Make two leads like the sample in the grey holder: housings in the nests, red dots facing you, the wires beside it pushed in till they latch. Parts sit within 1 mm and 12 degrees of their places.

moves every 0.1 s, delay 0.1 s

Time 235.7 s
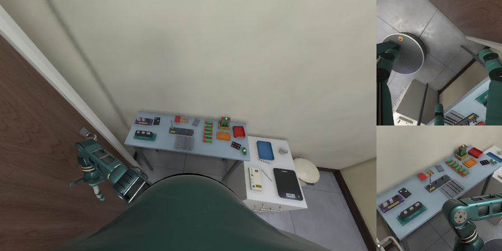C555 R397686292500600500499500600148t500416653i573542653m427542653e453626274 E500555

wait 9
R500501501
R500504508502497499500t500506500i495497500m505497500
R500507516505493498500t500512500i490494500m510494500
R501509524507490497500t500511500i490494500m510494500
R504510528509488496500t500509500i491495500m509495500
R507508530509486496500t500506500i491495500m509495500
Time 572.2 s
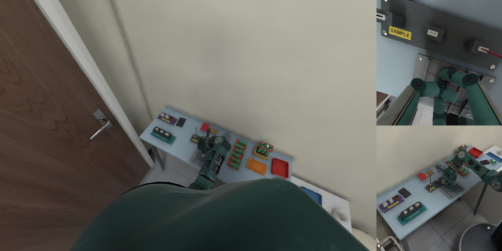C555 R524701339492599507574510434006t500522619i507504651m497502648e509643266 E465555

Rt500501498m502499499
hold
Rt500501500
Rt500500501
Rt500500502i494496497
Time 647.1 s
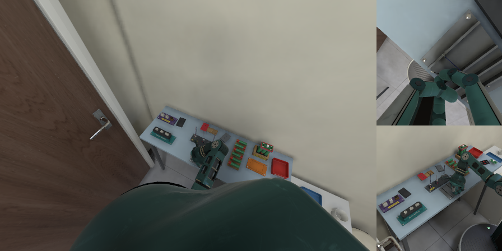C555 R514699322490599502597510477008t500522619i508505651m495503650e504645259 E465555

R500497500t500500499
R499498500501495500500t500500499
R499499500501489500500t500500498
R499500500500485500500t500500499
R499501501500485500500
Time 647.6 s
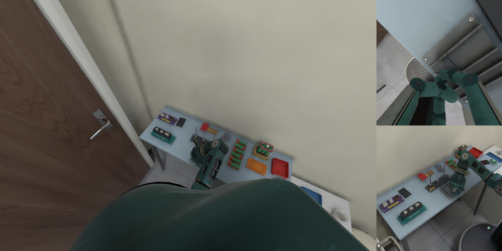C555 R513699322490599502599510488008t500522617i508505651m495503650e505645261 E465555

R499501501500490500500
Rt500500501
R500500500t500500502
Rt500500502
hold
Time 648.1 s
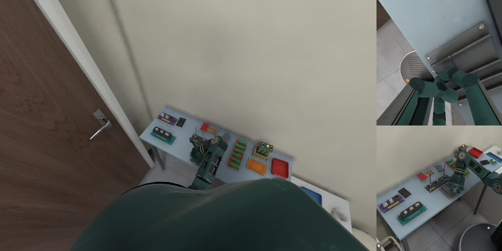C555 R513699322490599500599510500008t500522618i508505651m495503650e506644263 E465555

Rt500500499
hold
Ri503502501m495503502
Rt500500498
Rt500500499i502501501m495503502
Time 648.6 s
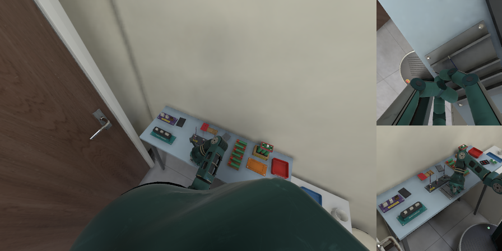C555 R513699322490599500599510500010t500522618i509505652m493504651e506644263 E465555

hold
Rt500500501
hold
Rt500500502
Rt500500502
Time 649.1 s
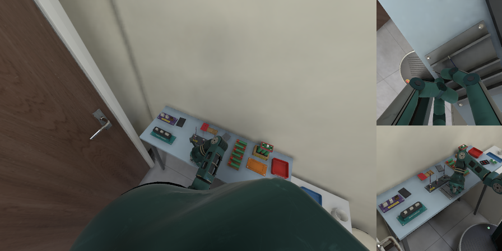C555 R513699322490599500599510500014t500522617i511506652m490506652e506644263 E465555

Rt500500503
Rt500500503
Rt500500503
Rt500500503
hold
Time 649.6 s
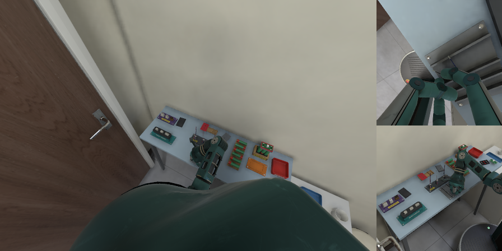C555 R513699322490599500599510500014t500522622i511506652m490506652e506644263 E465555

Rt500500499
hold
hold
Rt500500501
Rt500500502
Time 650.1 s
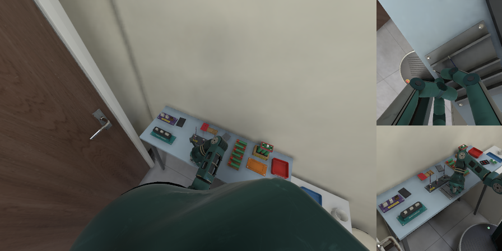C555 R513699322490599500599510500014t500522622i511506652m490506652e506644263 E465555

Rt500500502
hold
Rt500500498
Rt500500499
Rt500500499
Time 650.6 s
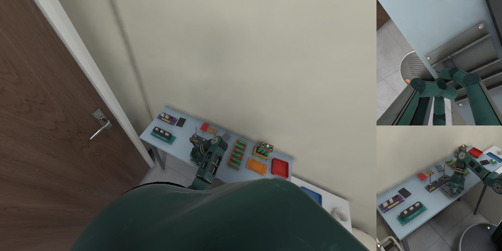C555 R513699322490599500599510500014t500522623i511506652m490506652e506644263 E465555

hold
Rt500500501
Rt500499502
hold
Rt500500498
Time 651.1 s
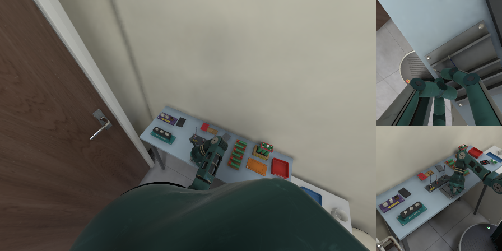C555 R513699322490599500599510500014t500522624i511506652m490506652e506644263 E465555

hold
hold
Rt500500501
Rt500500502
Rt500500502
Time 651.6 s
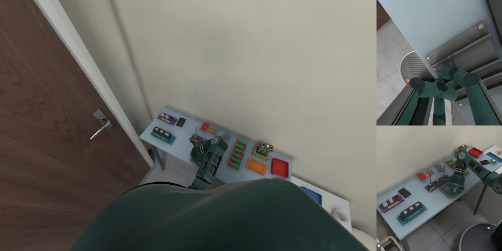C555 R513699322490599500599510500014t500522623i511506652m490506652e506644263 E465555

hold
Rt500500498
Rt500500498
hold
Rt500500501
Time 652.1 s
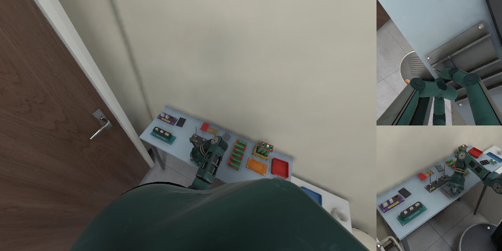C555 R513699322490599500599510500014t500522622i511506652m490506652e506644263 E465555

Rt500500502
Rt500500502
hold
R500500501t500500498
R500501502t500500499
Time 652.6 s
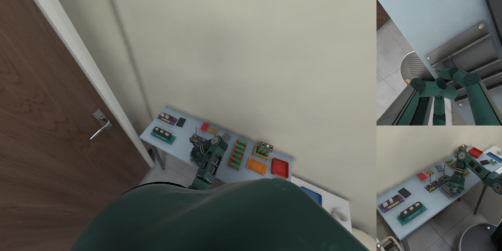C555 R513699322490599500599510500014t500522624i511506652m490506652e506644263 E465555

R500502501t500500499
R500503500
R500503500t500500501
R500503500t500500502
hold
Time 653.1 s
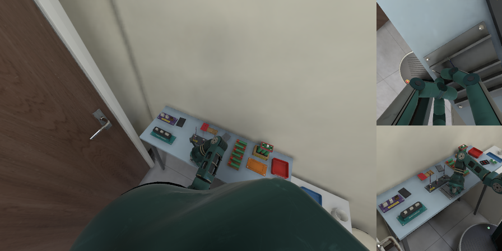C555 R513700322490599500599510500014t500522623i511506652m490506652e506644264 E465555

Rt500500498
Rt500500499
Rt500500499
hold
Rt500500501
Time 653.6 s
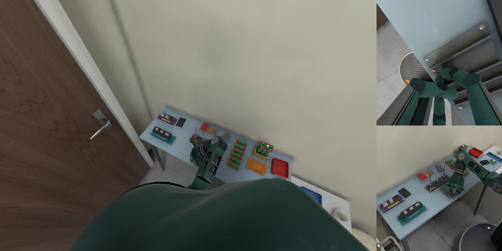C555 R513701322490599500599510500015t500523623i511506652m490506652e506644264 E465555

hold
hold
Rt500500499
hold
R500499501t500500499
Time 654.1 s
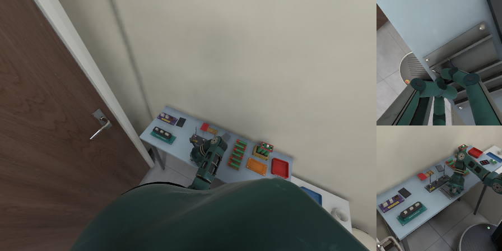C555 R513701322490599500599510500015t500523623i511506652m490506652e506644264 E465555

R500499502
R500499502t500500501
Rt500499502
hold
R500500500t500500498
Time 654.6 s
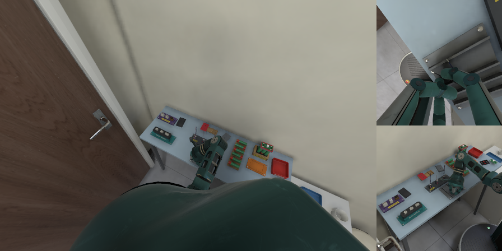C555 R513700323490599500599510500014t500522624i511506652m490506652e506644264 E465555

Rt500500498
hold
hold
Rt500500501
Rt500500502
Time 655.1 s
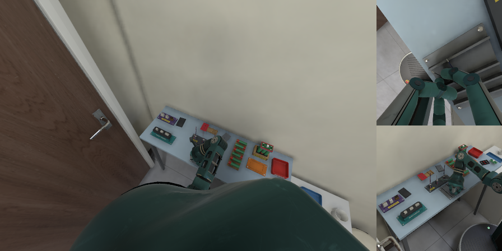C555 R513700323490599500599510500014t500522622i511506652m490506652e506644264 E465555

hold
Rt500500498
Rt500500498
hold
Rt500500501
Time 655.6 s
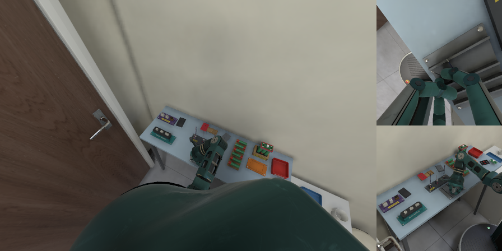C555 R513700323490599500599510500014t500522622i511506652m490506652e506644264 E465555

Rt500500502
Rt500500502
hold
Rt500500498
Rt500500498
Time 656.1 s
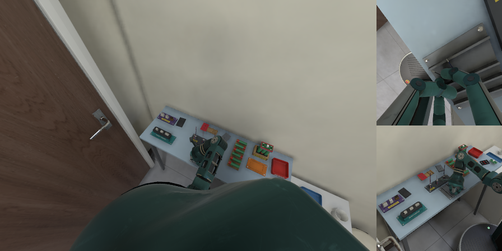C555 R513700323490599500599510500014t500522624i511506652m490506652e506644264 E465555

hold
hold
Rt500500501
Rt500500502
hold
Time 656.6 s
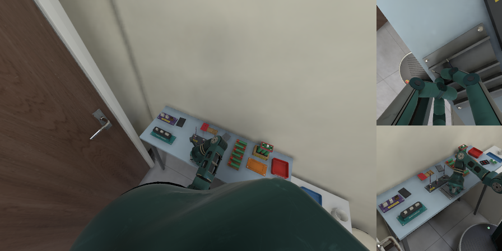C555 R513700323490599500599510500014t500522623i511506652m490506652e506644264 E465555

Rt500500498
Rt500500498
R500501501
R500502502t500500501
R500503501t500500502
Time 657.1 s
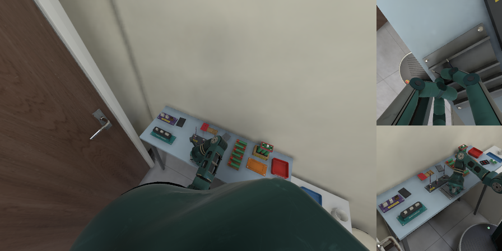C555 R513700323490599500599510500014t500522622i511506652m490506652e507644265 E465555

R500503500t500500502
hold
Rt500500498
Rt500500499
Rt500500499i501501501m499501501
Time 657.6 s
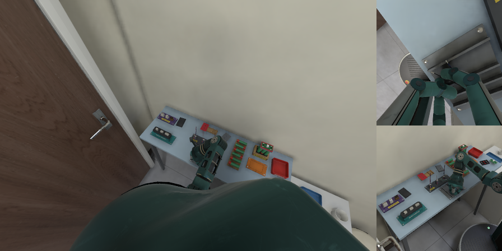C555 R513701324490599501599510500014t500522623i510506652m490506652e507644265 E465555

Rm498501501
Rt500500501
hold
hold
hold
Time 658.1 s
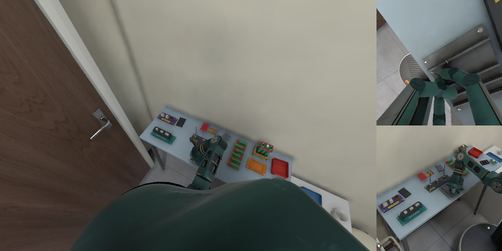C555 R513701324490599501599510500014t500522624i510506652m490506652e507644265 E465555

Rt500500498i498499500m503498500
Ri497498500
Rt500500499
Rt500500501i498499500m502499500
Rt500500502m501500500
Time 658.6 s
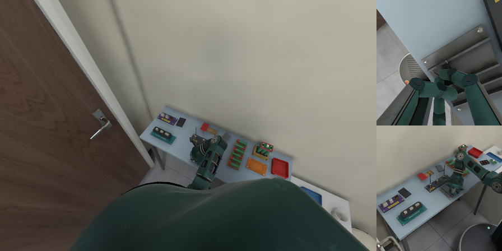C555 R513701324490599501599510500010t500522622i508504652m492504652e507644265 E465555

Rt500500501i500500501m499500501
hold
hold
hold
Rt500499500i500500499m501500500
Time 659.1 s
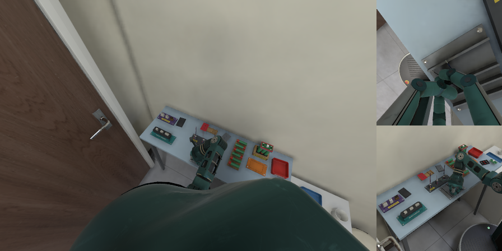C555 R513701324490599501599510500010t500522624i507504653m493504653e507644265 E465555

hold
Rt500500499
Rt500500498
Ri499499500
Rt500499499i498499500m499500500
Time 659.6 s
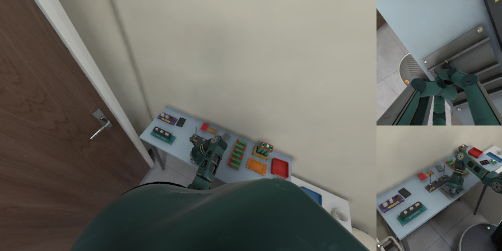C555 R513701324490599500599510500009t500522622i508505652m493504652e507644265 E465555

Ri497498500
Rt500500499m499501500
Rt500500498
Rt500501498
Rt500501498i502501501m499501501
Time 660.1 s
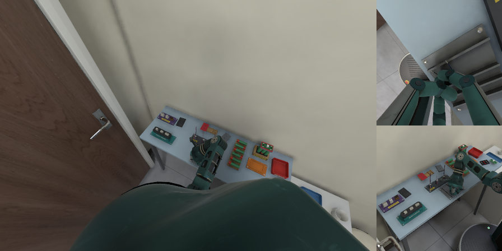C555 R513701324490599500599510500007t500522620i505503652m493504652e507644265 E465555

Ri504502501
Ri502501500m506496497
Rt500500501i502501500m507496496
Ri500500499
Rt500500499i498499498
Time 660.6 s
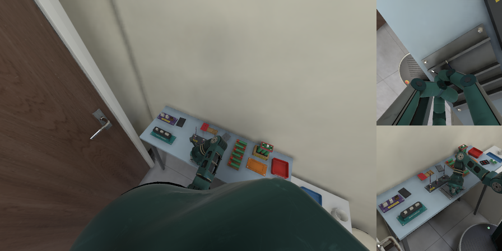C555 R513701324490599500599510500005t500522619i506504651m497502650e507644265 E465555

Rt500499499i496498497m503498498
Ri494497496
Rt500500499i493496496m504498498
Rt500501498m504498497
Rt500501499i494497496
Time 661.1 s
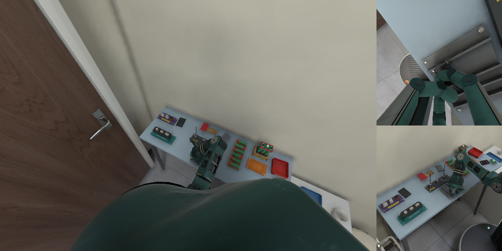C555 R513701323490599500599510500005t500522617i506503651m497502650e507644265 E465555

Ri495497497
Rt500500501
Rt500500502
Rt500500503
Rt500500501
